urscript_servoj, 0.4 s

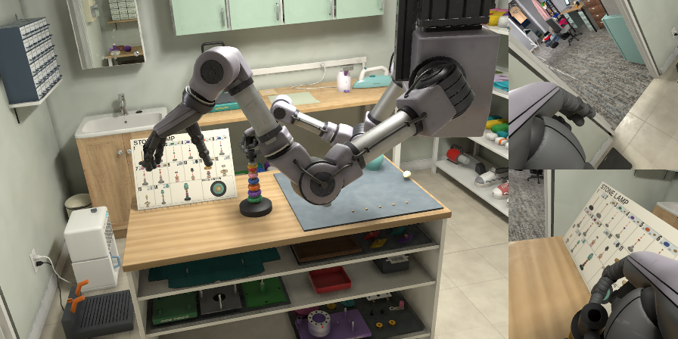R joints 21 12 95 14 -76 35, 605 -319 240, 12 36 -92, 90 -43 -5, 11, tips 14 28 108, 22 62 110, 5 45 63, -12 42 56, -28 40 51. L joints 57 26 95 27 -114 3, 593 425 536, 0 0 -100, -100 0 0, 96, tips 15 12 123, 26 -105 124, 5 -106 125, -16 -106 122, -40 -102 103. Torso joints 801. Base. Camera 254 1270 901, 19 -89 -41, -98 -18 -8
servoj([0.3661, 0.2108, 1.6667, 0.2364, -1.3334, 0.6072]) # right
rq_move(227) # right
set_thumb([0.014, 0.028, 0.108]) # right
set_index([0.022, 0.062, 0.110]) # right
set_middle([0.005, 0.045, 0.063]) # right
set_ring([-0.012, 0.042, 0.056]) # right
set_little([-0.028, 0.040, 0.051]) # right
servoj([0.9913, 0.4614, 1.6619, 0.4781, -1.9974, 0.0448]) # left
rq_move(0) # left
set_thumb([0.015, 0.012, 0.123]) # left
set_index([0.026, -0.105, 0.124]) # left
set_middle([0.005, -0.106, 0.125]) # left
set_ring([-0.016, -0.106, 0.122]) # left
set_little([-0.040, -0.102, 0.103]) # left
set_torso([0.801])
set_base([0.000, 0.000, 0.0000])

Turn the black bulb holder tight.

servoj([0.3508, 0.1450, 1.6770, 0.0527, -1.3356, 0.7552]) # right
rq_move(255) # right
set_thumb([0.018, 0.047, 0.100]) # right
set_index([0.021, 0.043, 0.098]) # right
set_ring([-0.012, 0.043, 0.056]) # right
set_little([-0.027, 0.039, 0.051]) # right
servoj([0.9908, 0.4622, 1.6626, 0.4787, -1.9982, 0.0446]) # left
set_base([0.000, 0.000, -0.0001])
